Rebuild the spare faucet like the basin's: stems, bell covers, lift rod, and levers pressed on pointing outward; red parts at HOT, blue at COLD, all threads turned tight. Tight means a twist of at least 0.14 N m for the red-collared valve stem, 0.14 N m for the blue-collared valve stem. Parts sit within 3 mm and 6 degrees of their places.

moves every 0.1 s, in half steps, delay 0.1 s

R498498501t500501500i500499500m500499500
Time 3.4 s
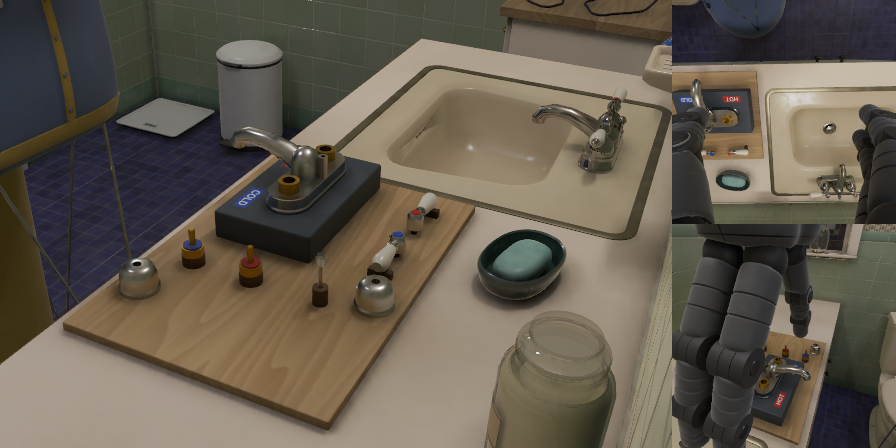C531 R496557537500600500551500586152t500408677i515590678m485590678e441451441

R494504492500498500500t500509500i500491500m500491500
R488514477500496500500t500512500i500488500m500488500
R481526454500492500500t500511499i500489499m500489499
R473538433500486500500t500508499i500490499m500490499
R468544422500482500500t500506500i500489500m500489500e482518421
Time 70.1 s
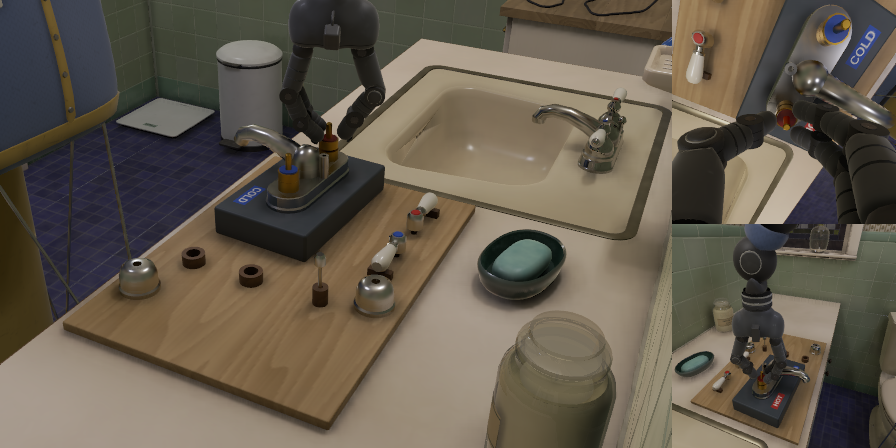C531 R501604491500600500400500500015t500481677i515518678m485518678e441465413

R499498506500406500500
R499498506500404500500e490476524
R496498505502404499500
R496498505502404499500e490476524
R498498504500404500500
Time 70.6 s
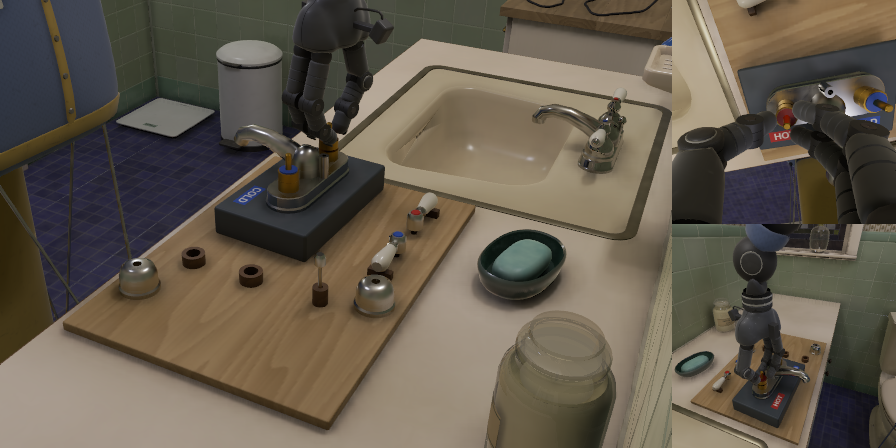C531 R501604491500600501439500420015t500481677i515518678m485518678e439458420

R498498504499406498500
R497498502499404498500e490478527
R497498502500404500500
R497498502500406500500e490478527
R497498500500412500500
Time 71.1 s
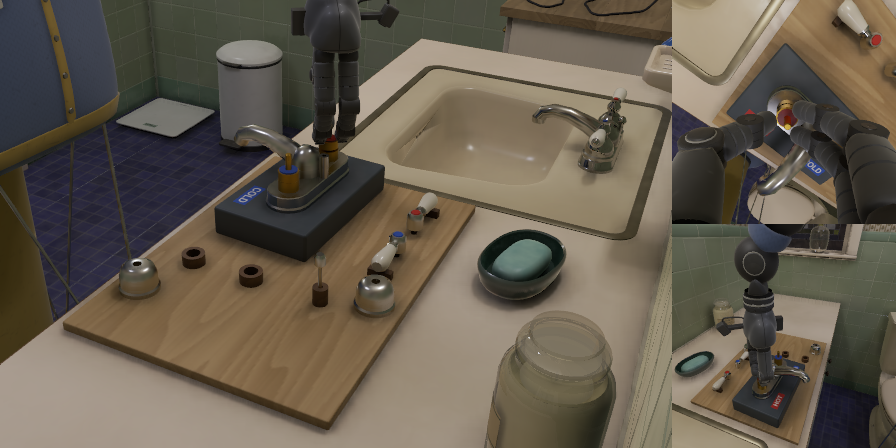C531 R500604491500600500527500404015t500481677i515518678m485518678e436451428

R497498502500446500500
hold
R500498503500498500500
hold
R500500503t500501500m500499500
R500508503t500504499i500498500m500497499
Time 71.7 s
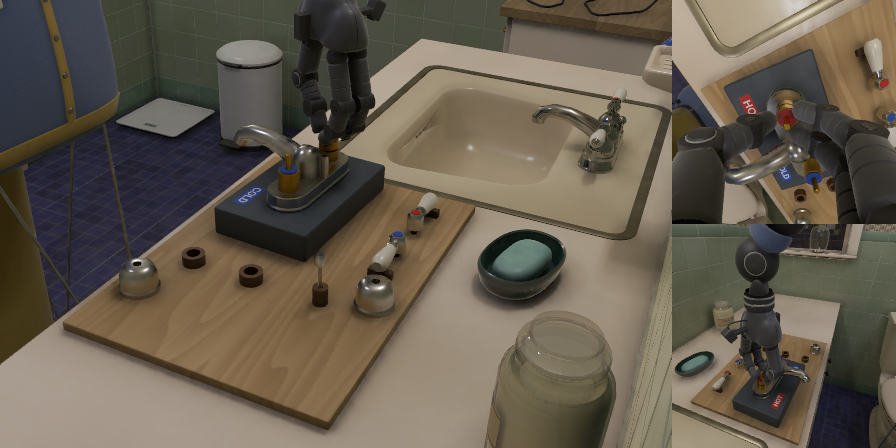C531 R500604491500600500557500418015t500481677i515518678m485518678e434448432

R498516501500508500500t500501500m500499500
R500512503500542500500e513518488
R501506502500578500500e515524477
R501506502500592500500i500500501
R502506503500596500500i500500501
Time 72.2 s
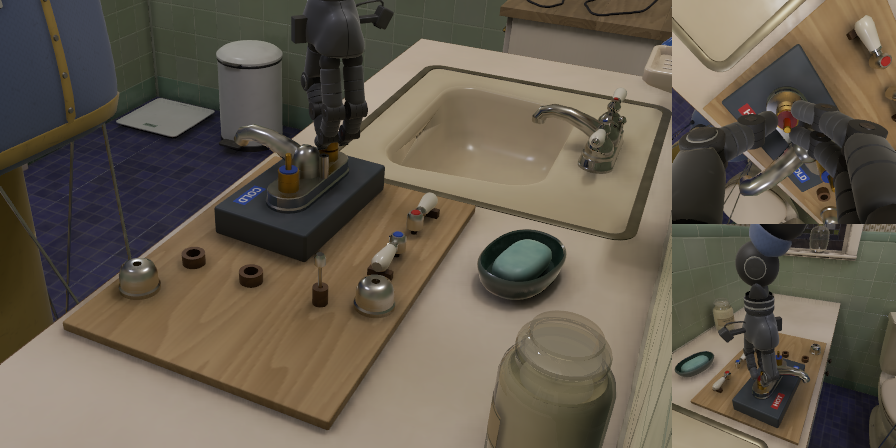C531 R500605491500600500530500405012t500482677i515517677m485517678e436451429

R502506503500598500500e518534470
R501506502500598500500m500499500
R501506502500598500500e516534471
R500506500501596502500t500501500
R501506502501596502500i500501501e516534471
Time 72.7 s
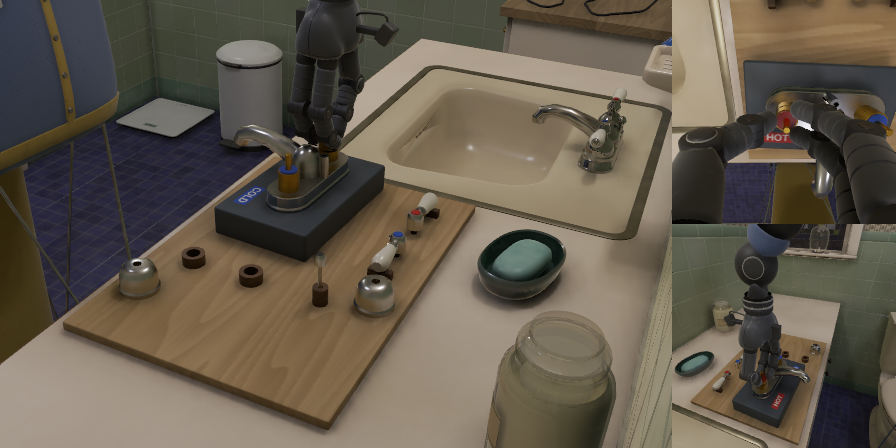C531 R501606491500600500442500419013t500481677i515516678m485517678e439458421

R502506499500598500500
R500506500498598501500
R500506500498598501500m500498500e514534475
R500506500500596500500t500502499
R497506500500596500500i500501501e510532476
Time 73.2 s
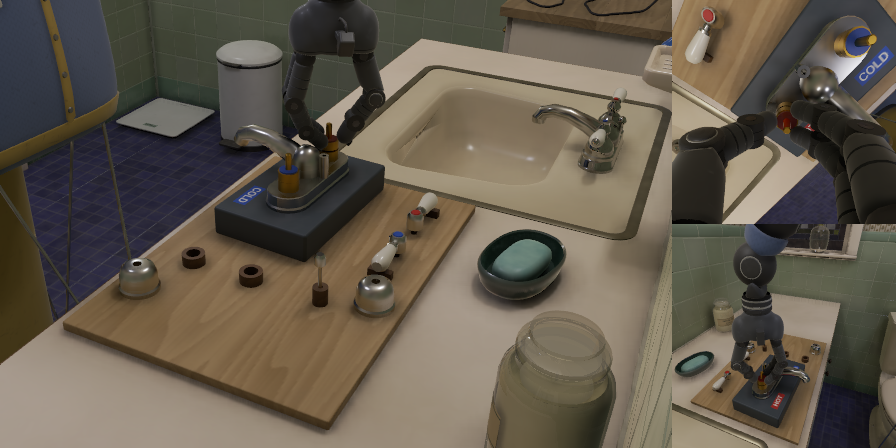C531 R501606490500600500400500497013t500481677i515516678m485518678e442466413

R497506500500598500500m500497500
R497506500498598501500
R497506500498596501500e513532481
R497508500500596500500i500501501m500497499
R497506500500596500500t500503500e510530483
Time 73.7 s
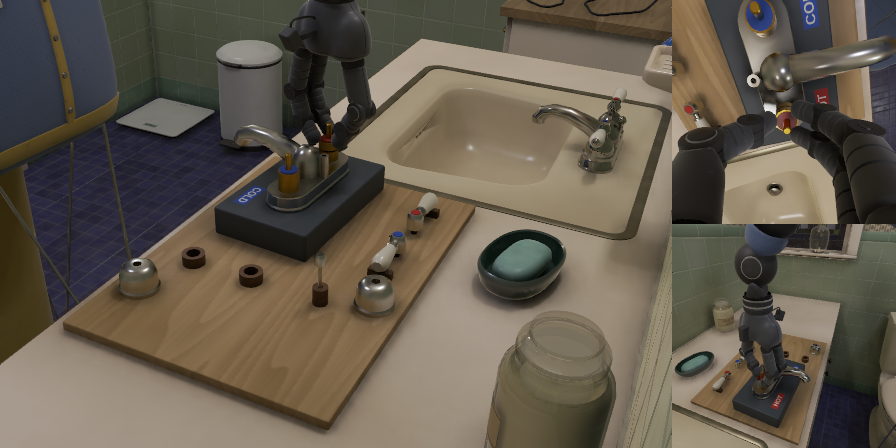C531 R501606490500600500437500578013t500481677i515516678m485517679e444474407

R497506500498598501500
R497506502498598501500i500501500
R497508502498598501500t500502499m500496499e511532485
R497508502498598501500e510526490
R497506502498598501500m500496499e511528487
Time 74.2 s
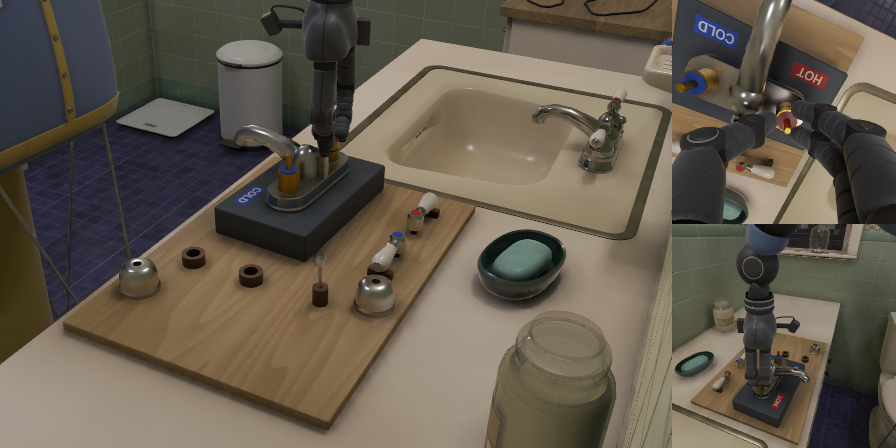C531 R500606490500600501524499597013t500482677i515517678m485518678e446481403

R497506502498598501500
R497506502500590500500m500495499
R498506501500556500500t500503499e505520494
R498506501498520501500
hold
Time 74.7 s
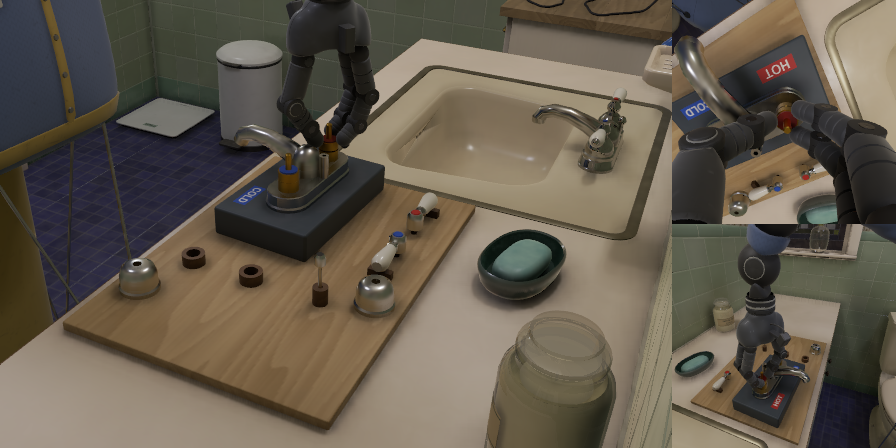C531 R500606490500600501586499551013t500482677i515517678m485517678e447486400

hold
R499494498t500502499i500502501m500497499
R499484498500494500500t500501499
R500486500500460500500
R500492503499422498500t500498500i500500499m500501500e494480509
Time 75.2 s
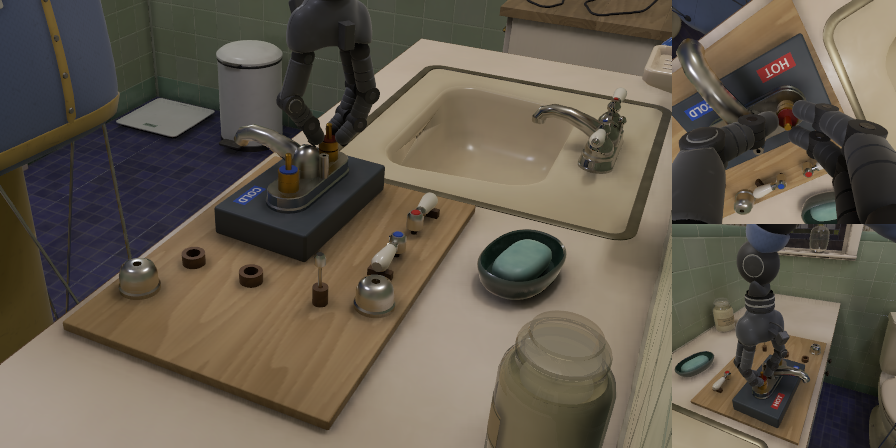C531 R500604490500600500586500551011t500483676i515518679m485515678e447485400

R500496503499406498500t500498501m500503501e492474513
R501498502500406500500
R503500500500406500500e494480512
R504498502500404500500m500501500
R501498502499404498500
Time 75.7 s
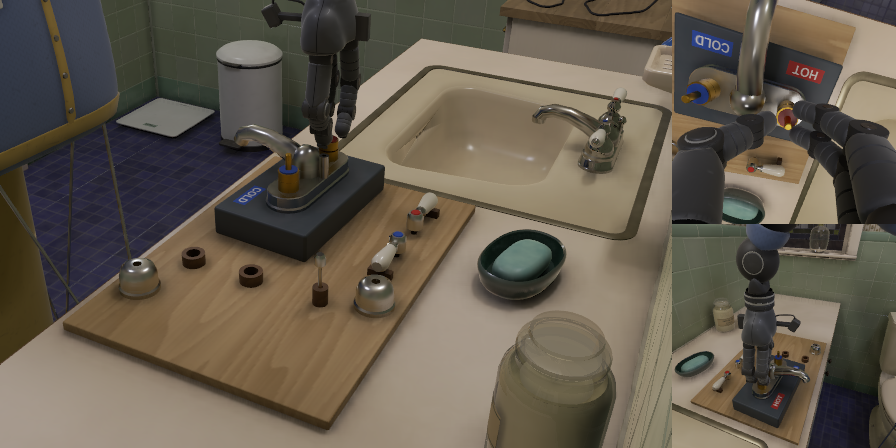C531 R500604490500600500519500598015t500481677i515518678m485517678e445479403

R501498504499404498500e493478515
R502498503500404500500
R502498506500404500500e495476516
R501498504500404500500
R501498504499404498500e494476519
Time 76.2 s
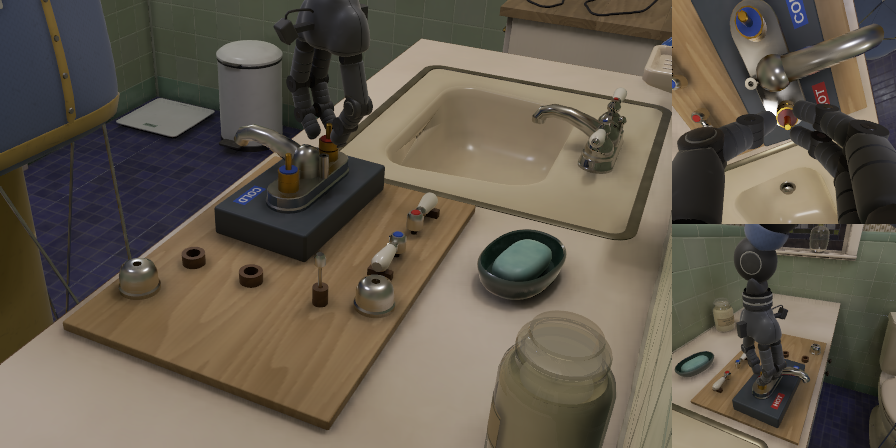C531 R501604490500600500433500574015t500481677i515518678m485518678e443472408

R501498504499406498500
R501498504500404500500e493476520
R499500506500404500500
R499498506500406500500e493476520
R498498504500406500500
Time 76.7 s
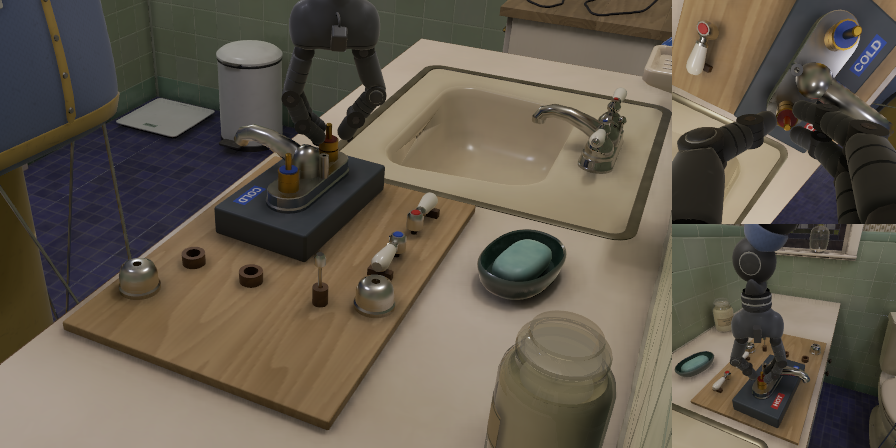C531 R501604491500600500400500491015t500481677i515518678m485518678e441464414

R498498504500406500500e491476521
R498498507502404499500
R496498505502404499500e490476524
R497498502500404500500
R498498504499404498500
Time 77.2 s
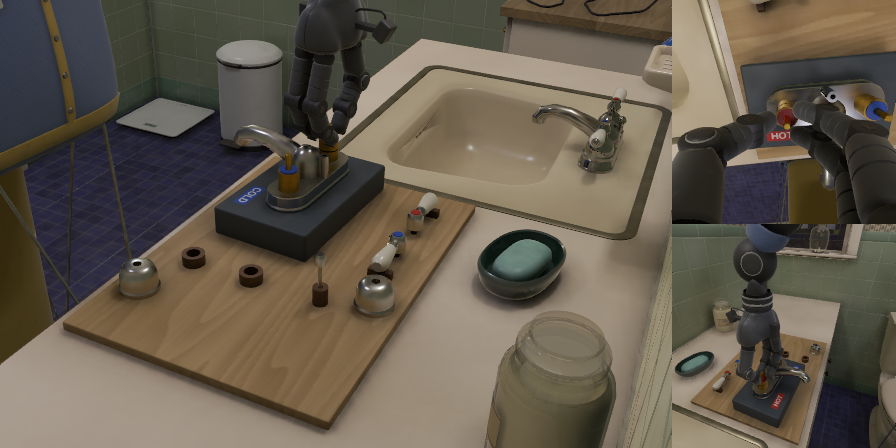C531 R501604491500600501447500415015t500481677i515518678m485518678e438457421

R498498504499406498500e492478526
R497498502500406500500
R497498502500404500500e490476527
R496500501500412500500
R497498502500446500500
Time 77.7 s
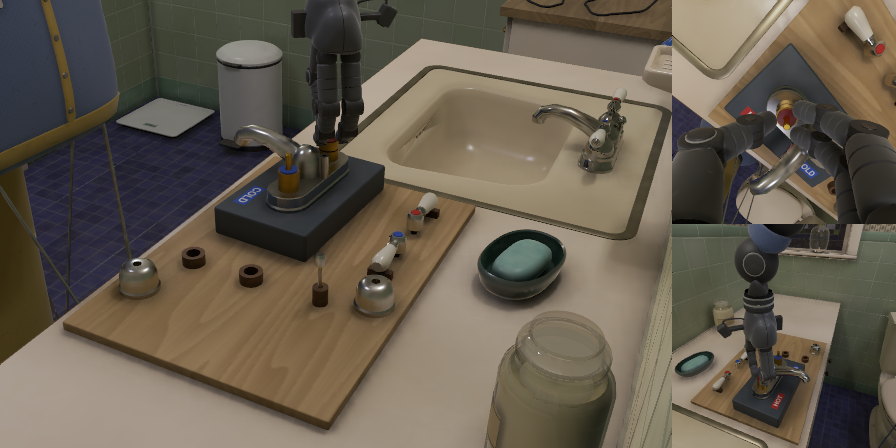C531 R500604491500600500536500407015t500481677i515518678m485518678e435450430

hold
R501498502500498500500
hold
hold
R498508504t500504499i500498499m500497499
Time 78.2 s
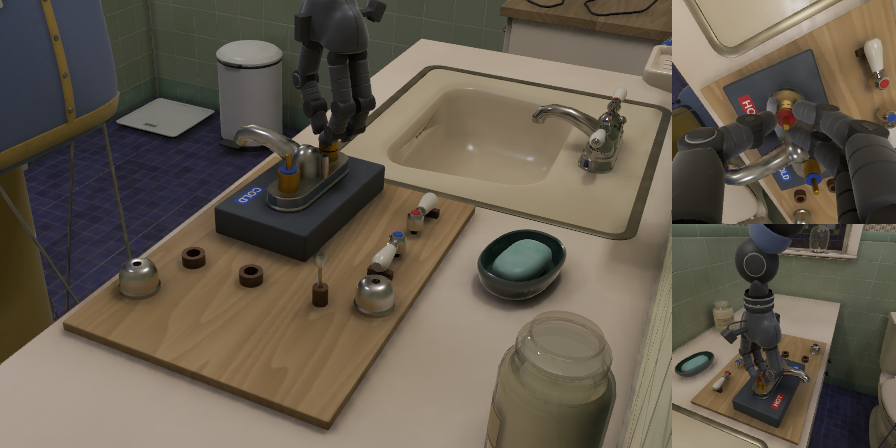C531 R500604491500600500557500418015t500481677i515518678m485518678e435448432

R497516502500508500500t500501500i500498500m500499500
R501512502500542500500t500504498i500497499m500497499e512518486
R502506503500576500500t500504499e512524476
R502506503500592500500i500499500m500497499
R501506502500596500500
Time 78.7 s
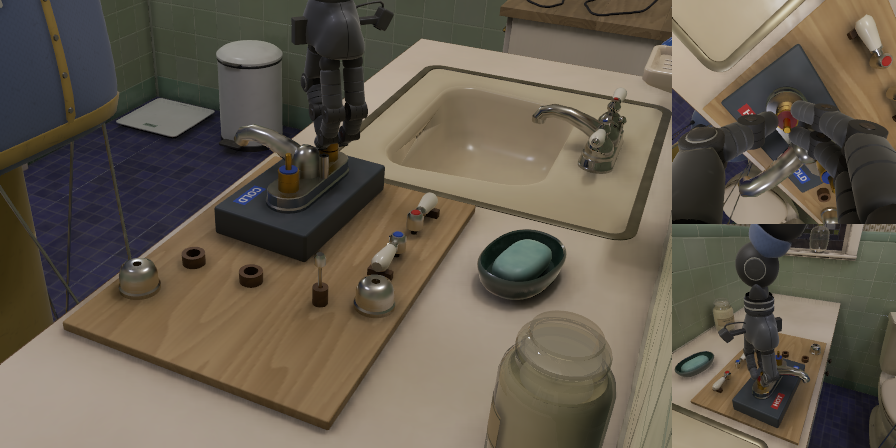C531 R500606491500600500530500405012t500483676i515516677m485517677e437451429

R501506502500598500500e518532470
R503506500500598500500
R503506500498596501500
R502506499500596503500e516534474
R502506499500598500500
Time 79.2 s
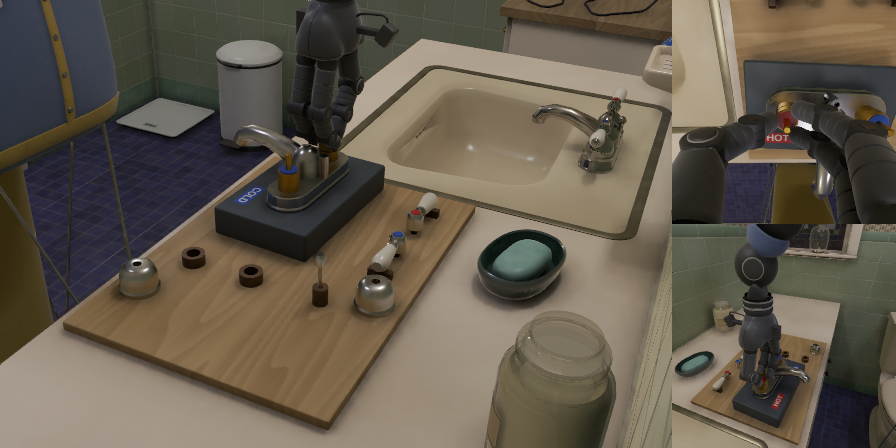C531 R501606491500600500442500418011t500483676i515517677m485516677e440459420

R500506500500598500500
R499506498500596500500e514532475
R499506498498596501500
R499506498498598501500
R499506498500596500500e510534476
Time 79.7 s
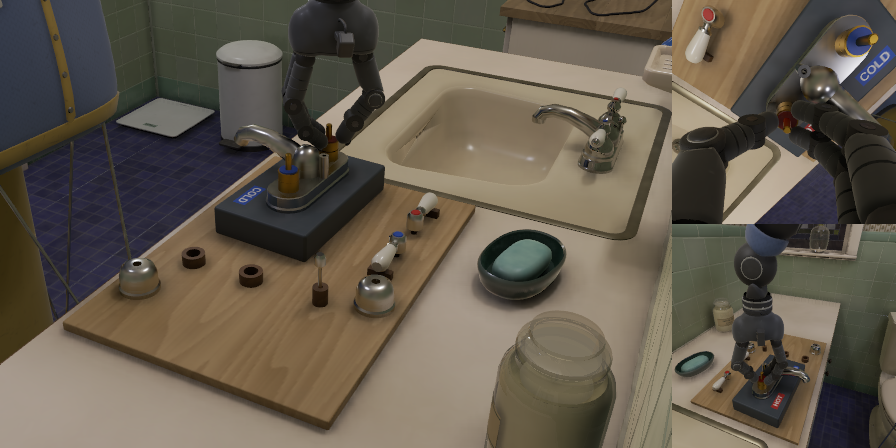C531 R501606491500600500400500497011t500483676i515517677m485516677e442466413

R497506500500596500500
R497506500498598501500i500498500e512532479
R497506500498596501500
R496506501500596500500e511532482
R496506501500598500500
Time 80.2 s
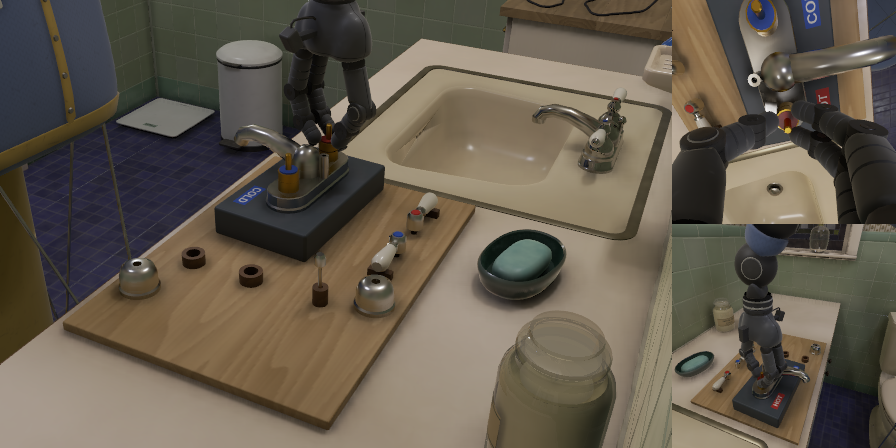C531 R501606490500600500437500578011t500483676i515517677m485517677e444474407

R496506501501598502500e511534482
R496506501501598502500
R496508501498596501500e512532486
R497506502498596501500e512530489
R497506502498598501500
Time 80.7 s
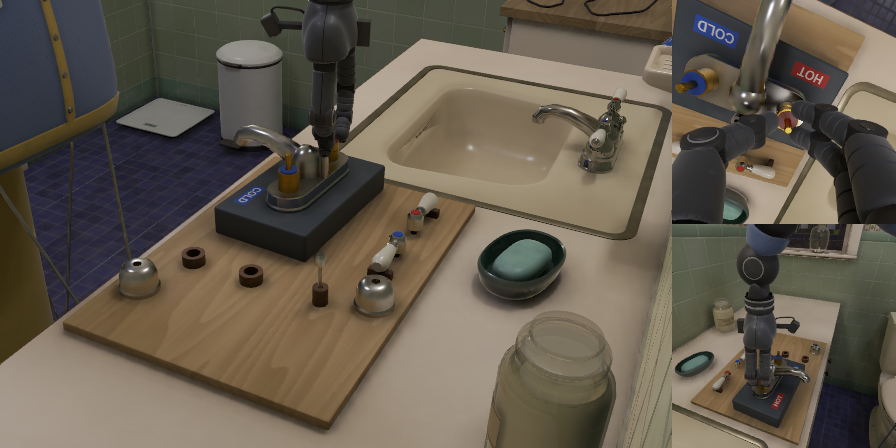C531 R500606490500600500524499597011t500483676i515517677m485517677e446481402

R497508502500596500500e511532487
R498508504500590500500e509526491
R498506504498556501500
R498506501498520501500
hold
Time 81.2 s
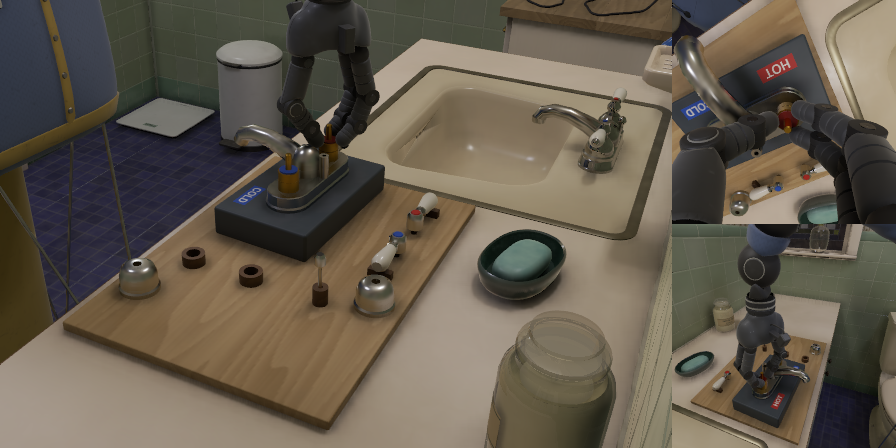C531 R500606490500600500586500551011t500483676i515517677m485517677e448486400

hold
R498496501t500502499m500498500
R498486501500494500500t500501500i500499500m500499500
R500486500500460500500t500499500i500501500m500501500
R500490500500422500500e492478506
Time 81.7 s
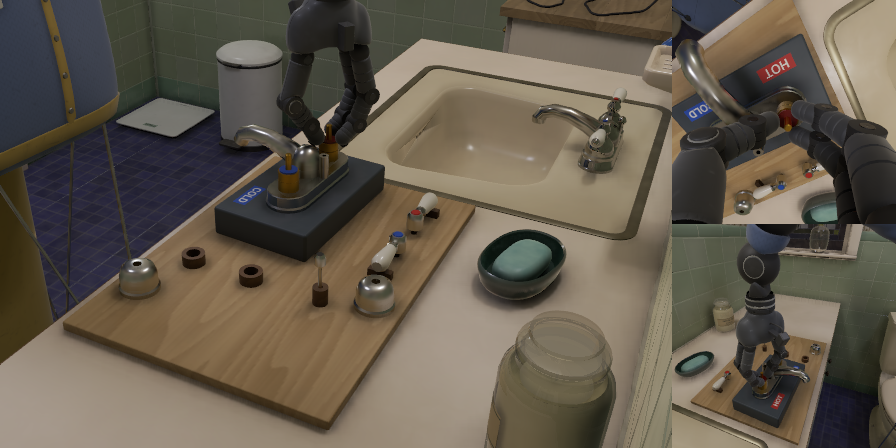C531 R500605490500600500586500551010t500484676i515517678m485516677e447486400

R501496502499406498500m500501500e493474510
R502496503499406498500t500498500i500499500
R501498502500406500500i500499500e493482510
R503498500500404500500i500500501
R501498502500404500500i500501500m500501500e494478512
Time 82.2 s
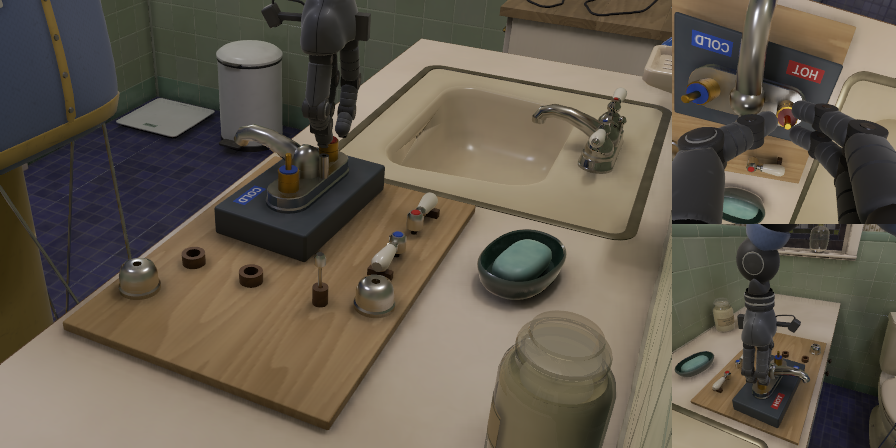C531 R500604490500600500519500598013t500481676i515517678m485517677e445479403

R502498503500406500500
R504498505499404498500e495478516
R502500506500404500500
R501498504500404500500e493476518
R501498504500404500500
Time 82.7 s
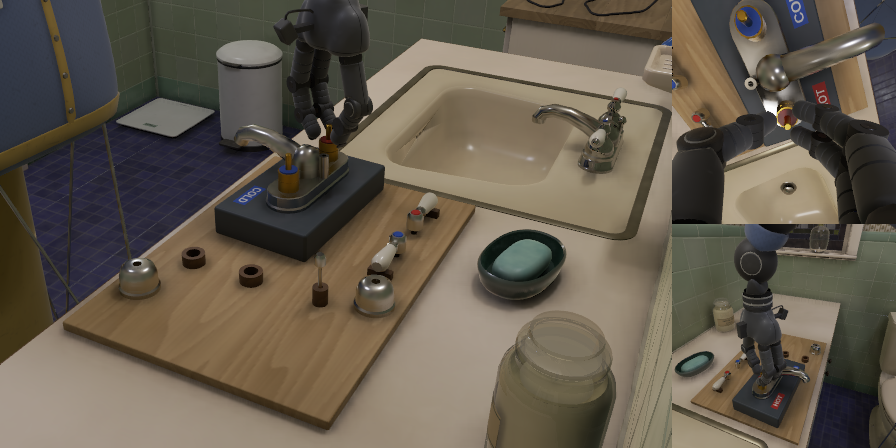C531 R501604490500600500433500574015t500481676i515518678m485518678e443473407

R499498506499404498500e493476518
R501500504500404497500
R499498506500404500500e493476520
R498498504500404500500
R499498506500404500500e492474523
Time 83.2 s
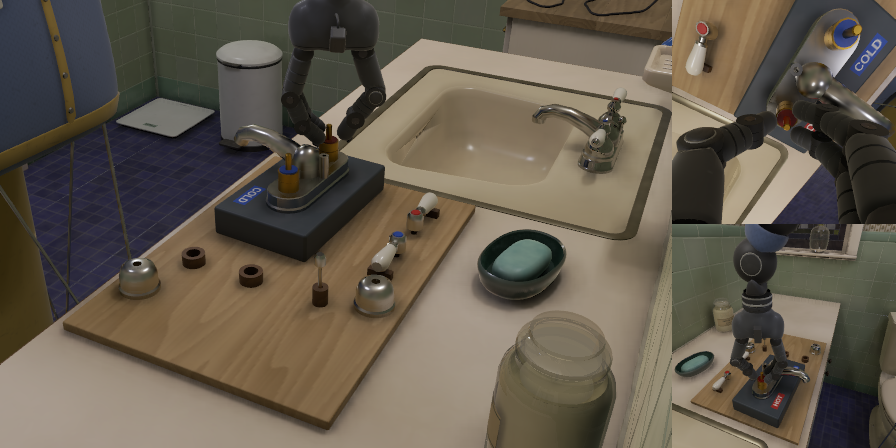C531 R501604490500600500400500491015t500481676i515518678m485518678e441465414

R498498504500406500500
R499498506500404500500
R496500505500404500500e492476526
R498498504502406499500
R497496502502406499500
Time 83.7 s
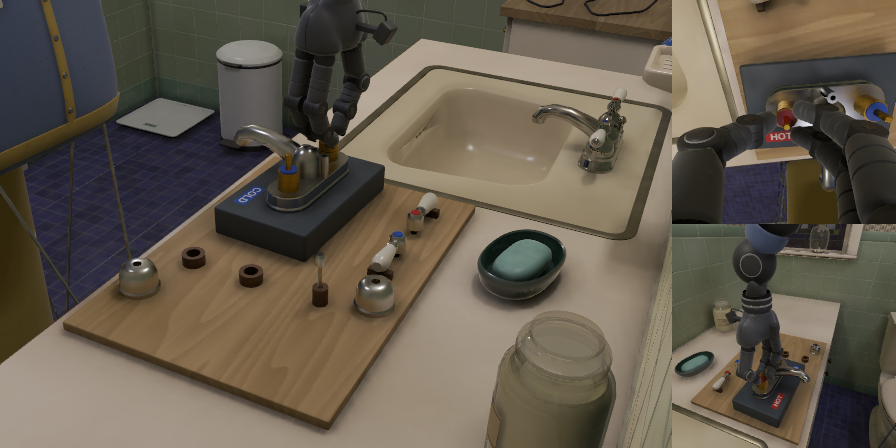C531 R501604491499600500447500415015t500481676i515518678m485518678e439458421

R497498502499404498500e491474529
R497500502499404498500
R498498504500406500500e491476531
R497498502500412500500
R497498502500444500500
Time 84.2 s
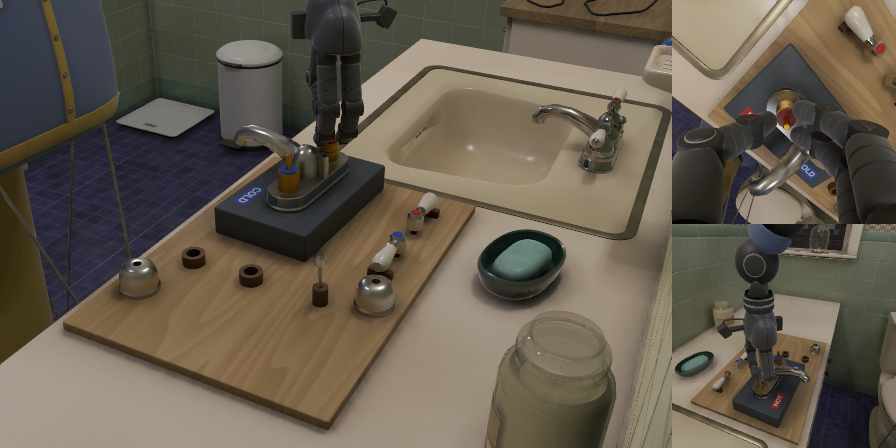C531 R500605491500600500535500406015t500481676i515518678m485518678e436450429

R498498501
hold
hold
R498508504t500501500i500498500m500498500
R498516504500506500500t500504499i500497499m500497499
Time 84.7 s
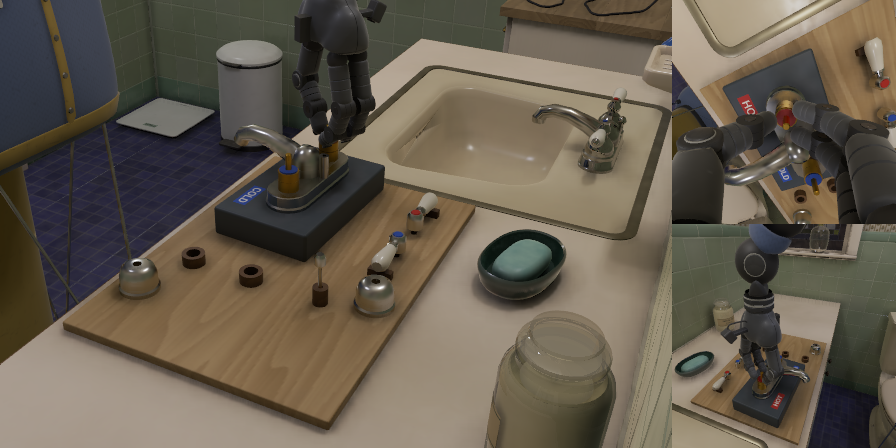C531 R500604491500600500557500418015t500481676i515518678m485518678e435449431

R500512503500542500500t500501500i500499500m500499500
R501506502500578500500t500503499i500498500m500498500e516526474
R502506503500594500500
R502506503500598500500
R501506502500598500500e515534469
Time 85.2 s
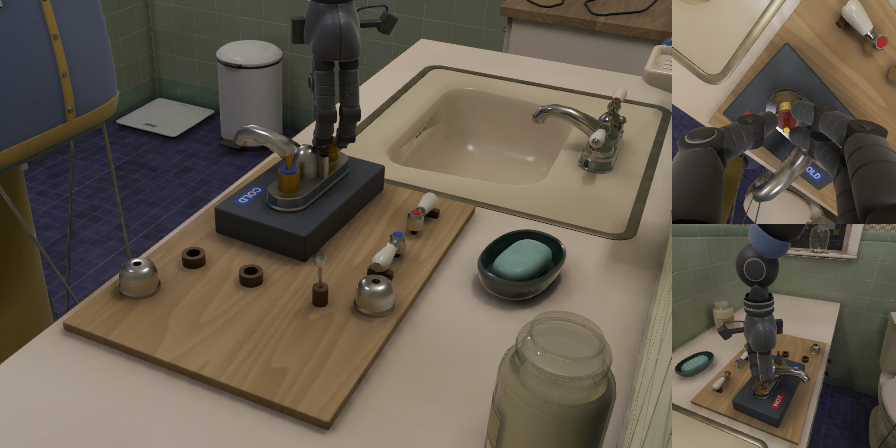C531 R500606491500600500512500401012t500482676i515516677m485517677e438453426

R501506502500598500500
R501506502500596503500
R503506500501596502500e516534474
R502506499500598500500
R500506500500600500500
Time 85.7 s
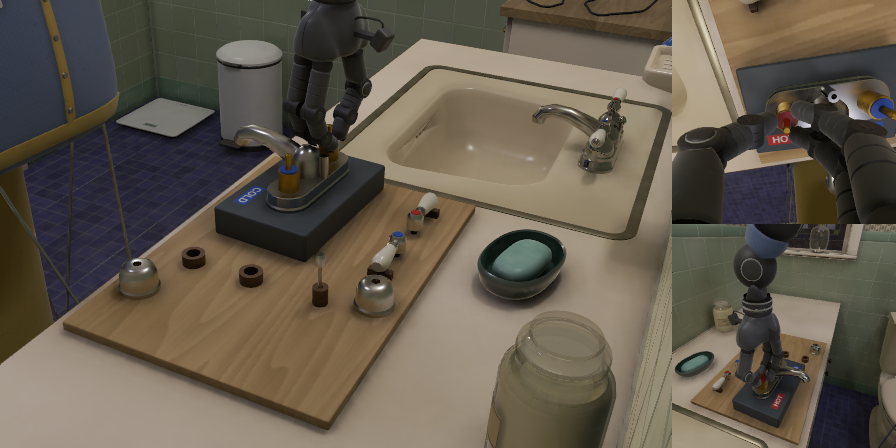C531 R501606491500600501428500431012t500482676i515516677m485517677e440461418

R502506499500598500500e514534475
R502506499498598501500
R500506500498578501500
R498506501500540500500
Ri500502501m500495498
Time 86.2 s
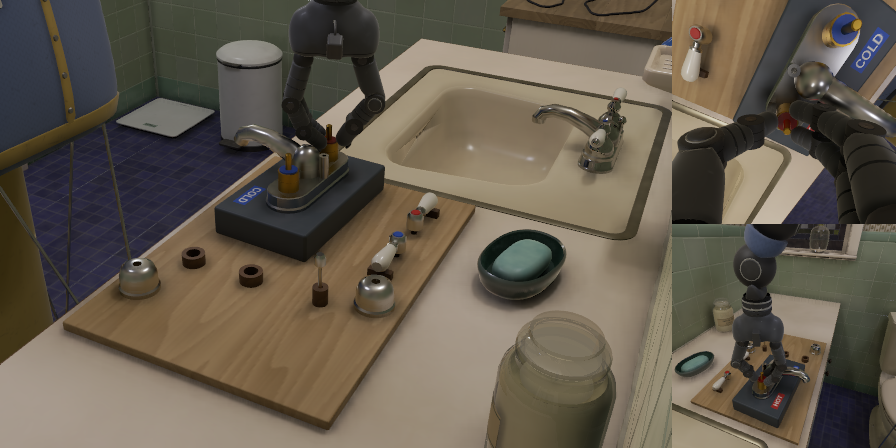C531 R501606490500600500401500511012t500482676i515515677m485519678e443468412

hold
hold
R501498504t500502499i500501500m500497499
R500492503t500501500i500500501m500499500
R498492504t500498500i500501500m500502500
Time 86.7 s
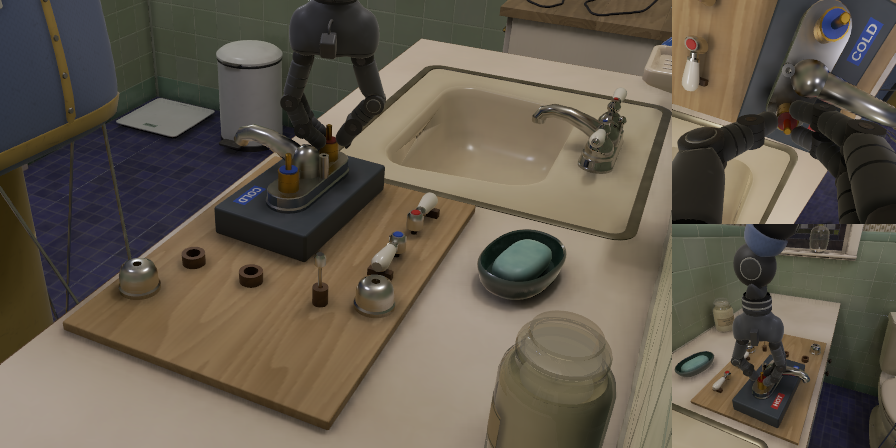C531 R501606490500600500401500516012t500483676i515515677m485519678e443469411

Rt500496500i500502499m500504500
R500502503t500495500i500504499m500505500
R501508502t500495500i500506500
R500514503t500496501i500506502
R500516503e508508501
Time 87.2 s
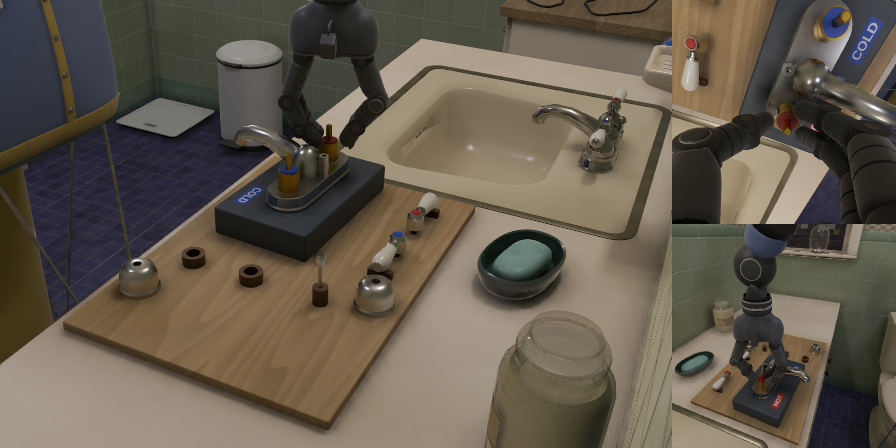C531 R501607490500600500401500516022t500477676i515520677m485523678e443469411

hold
R500500503i500501500
Ri500501500
hold
Rt500504500i500496500m500497500
R498498504t500505500i500495500m500496500
